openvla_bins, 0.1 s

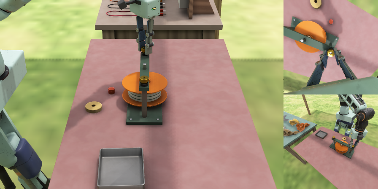R 12 -167 1572, 1 86 51, -62 -40 68, 26. Base. Camera 805, -1 -86 -50

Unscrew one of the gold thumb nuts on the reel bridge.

128 129 128 128 131 130 69 128 128 128
